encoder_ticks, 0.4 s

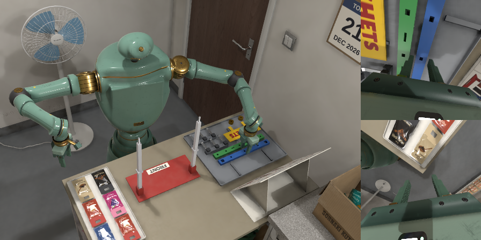R joints 135 83 -119 118 -121 114 -64, 399 -408 175, 0 1 -100, 87 -49 0, 55. L joints 69 72 -66 86 112 -100 -36, 483 493 40, 1 -1 -100, 98 17 1, 37. Torso joints 278. Base. Camera 1577 -382 1543, -65 29 -70, 34 94 7
3587,2988,694,3389,676,3343,1325,55,2836,2862,1298,3023,3326,906,1634,37,278,0,0,2048

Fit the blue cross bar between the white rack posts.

3587,2988,694,3389,676,3343,1324,55,2812,2851,1295,3011,3301,942,1617,37,278,0,0,2048
